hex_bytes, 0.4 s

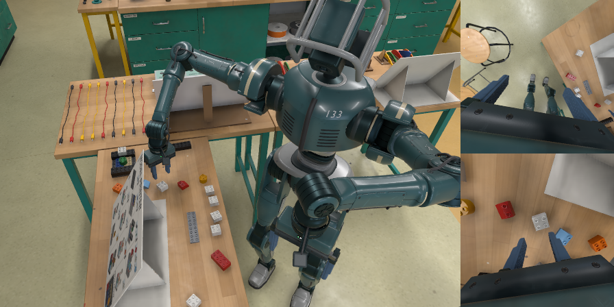R -255 986 921, -4 100 -3, -77 -5 -63, 46. L 153 673 384, 0 100 0, -84 0 55, 110. Base. Camera 1044, 1 69 72, 100 -1 0

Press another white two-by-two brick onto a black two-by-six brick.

8E588C88F7F67FE76B95E800800800800800800000800800800
